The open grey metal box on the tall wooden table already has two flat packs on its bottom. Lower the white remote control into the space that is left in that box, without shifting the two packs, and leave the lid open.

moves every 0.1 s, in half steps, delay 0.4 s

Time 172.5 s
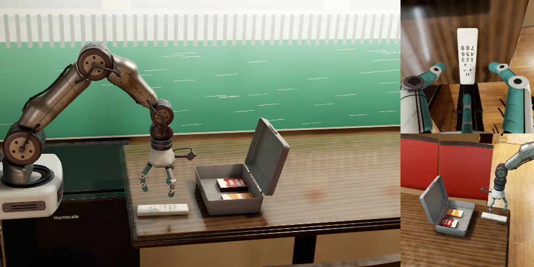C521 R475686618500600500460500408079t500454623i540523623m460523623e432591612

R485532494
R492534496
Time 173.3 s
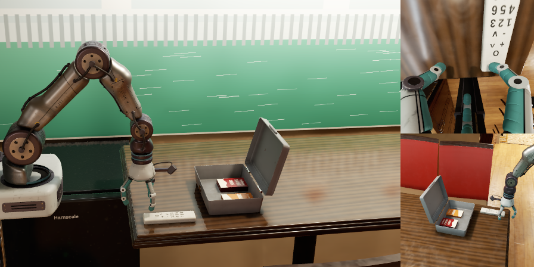C521 R463697616500600500460500408079t500454623i540523623m460523623e433591612

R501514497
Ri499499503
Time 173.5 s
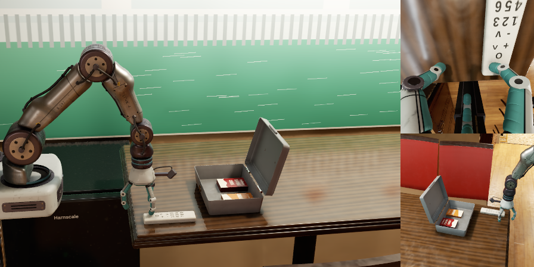C521 R463699616500600500460500408079t500454623i540523622m460523623e434593612

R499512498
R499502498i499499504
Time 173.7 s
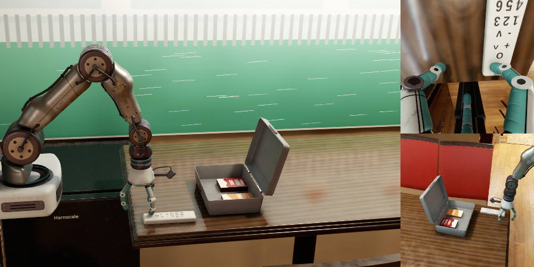C521 R463700616501600500460501408080t500454623i541524621m460523623e434593612

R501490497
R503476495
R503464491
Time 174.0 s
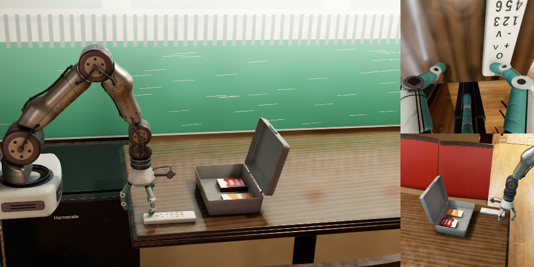C521 R463700616502600500460501408079t500454623i541524621m460523623e434593612

R506466479i500500499
R512476466500498500500
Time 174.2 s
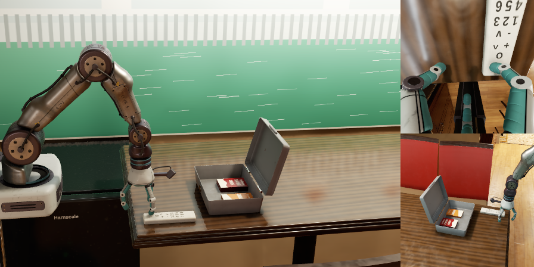C521 R463699616501600500460500408079t500454623i540523623m460523623e434592612

R518490460500496500500
R519504458500496500500
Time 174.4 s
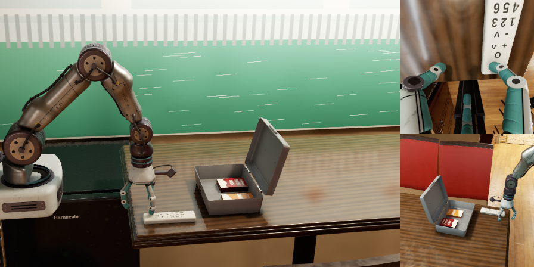C521 R463696616500600500460500408079t500454623i540523625m460523623e432591611

R515516463500496500500
R511524471
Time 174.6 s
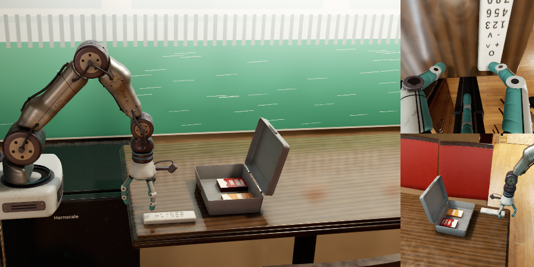C521 R464694614500600500460500408079t500454623i540523625m460523623e431590610

R508530480500498500500
R504534488
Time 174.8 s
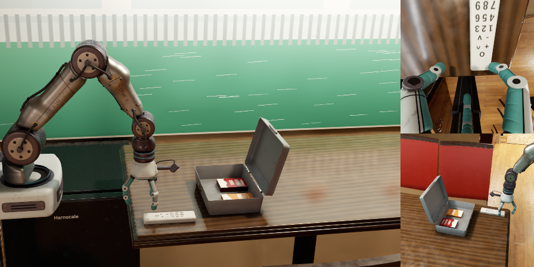C521 R465692610500600500461500408079t500454623i540523624m460523623e431590608

R501528496
R499520498
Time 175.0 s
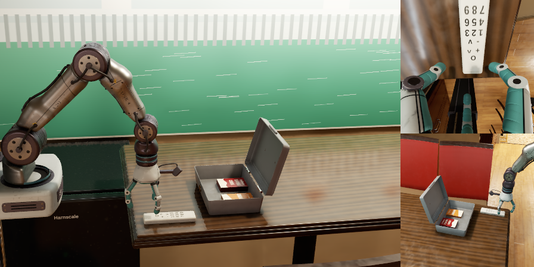C521 R467694607500600500462500407079t500454623i540523624m460523623e433591606

R497510499
hold
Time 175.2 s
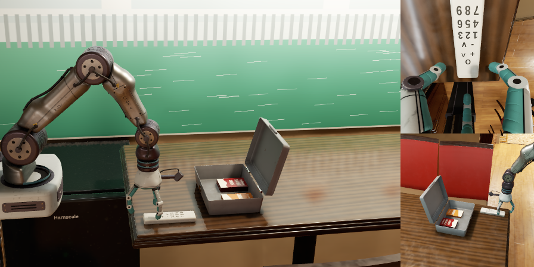C521 R469698604500600500463500407079t500454623i540523624m460523623e436595604

hold
R499500498
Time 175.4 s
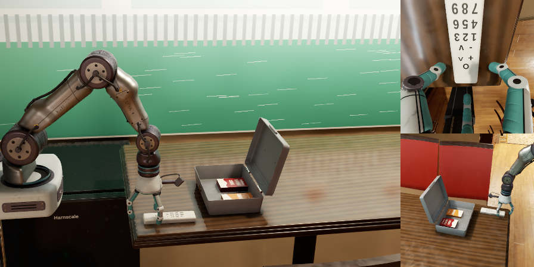C521 R469701604500600500463500407079t500454623i540523624m460523623e438596604

Rt500508500i493496499m507496500
Rt500516500i486492499m511493500
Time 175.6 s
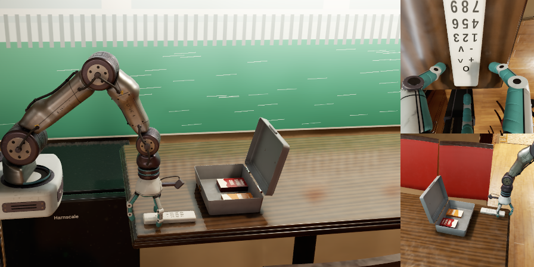C521 R469701604500600500463500407079t500454623i540523624m460523623e438596604

hold
Ri491495500
hold
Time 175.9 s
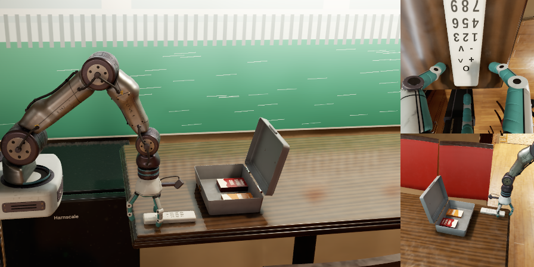C521 R468702604500600500463500407079t500454623i540523624m460523623e438596604

Rt500503500i496498500
Rt500504500i495497500
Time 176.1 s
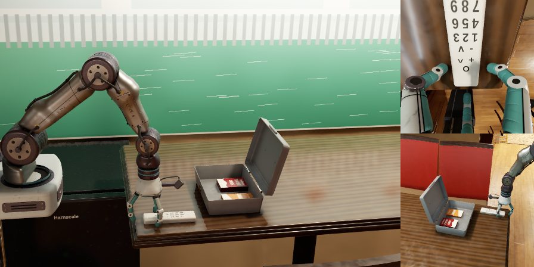C521 R469702604500600500463500407067t500460623i535520623m465520623e438596604

Rt500506500i493496500
Rt500506499i492496499
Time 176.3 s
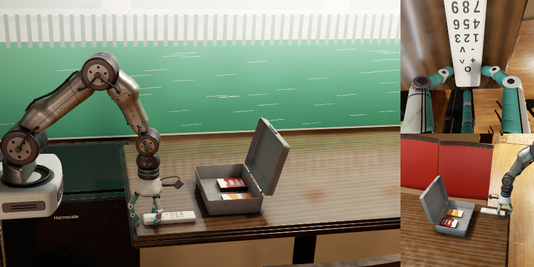C521 R469702604500600500463500407052t500468623i528516623m470517623e438596604

Rt500507498i492495498
Ri491495497
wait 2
R499488498
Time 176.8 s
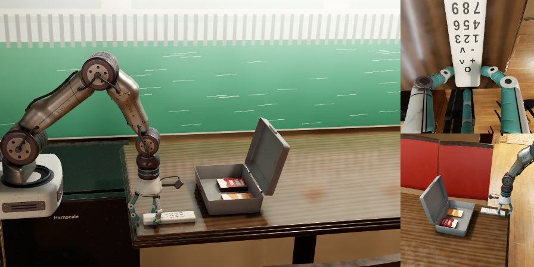C521 R469702604500600500463500407049t500470623i527515624m471517623e438596604

R504474499
R508460499
R511452501
R517452501
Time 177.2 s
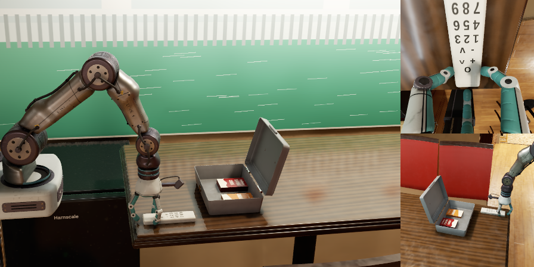C521 R469701604500600500463500407049t500470623i527515624m471517623e438596604

R520456502
R519464500
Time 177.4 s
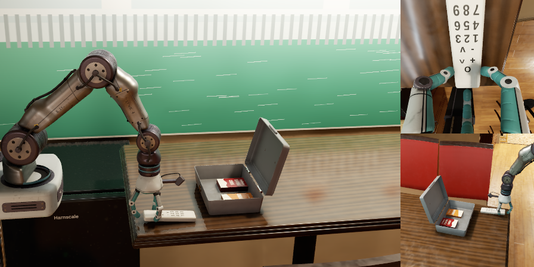C521 R469698604500600500463500407049t500470623i527515624m471517623e437595605

R515472499
R508486499
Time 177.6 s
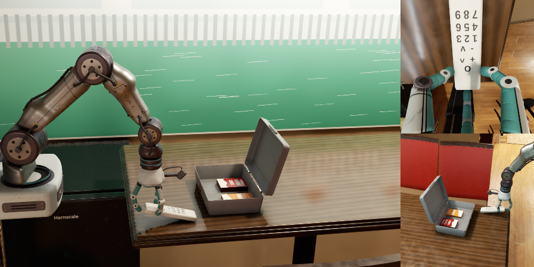C521 R471693605500600500463500407049t500470623i527515624m471517623e434593605

hold
hold
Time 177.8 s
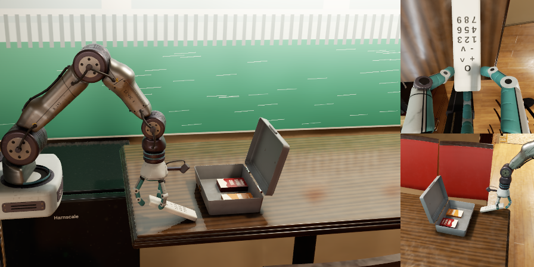C521 R473689605500600500463500407049t500470623i527515624m471517623e433591605

hold
hold
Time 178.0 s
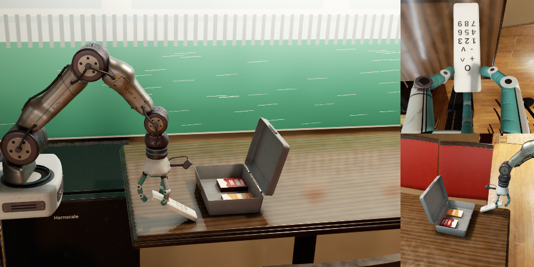C521 R474686605500600500463500407049t500470623i527515624m471517623e432591605

Rt500503500i493496500m507496500
R499498498t500504499i490494499m512493500
Rt500506499
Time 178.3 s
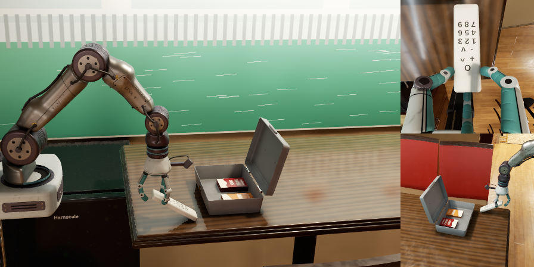C521 R475686605500600500463500407049t500470623i527515624m471517623e432591605

Rt500509498
Rt500512497
Rt500514496m504498499
